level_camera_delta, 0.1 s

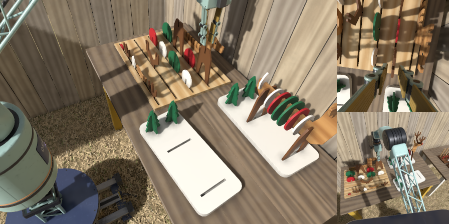R 185 619 970, -1 100 -1, 89 2 45, 30. Base. Camera 875, 1 76 65, 100 -1 0

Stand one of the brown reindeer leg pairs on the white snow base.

R500509501501500498500 B500500500
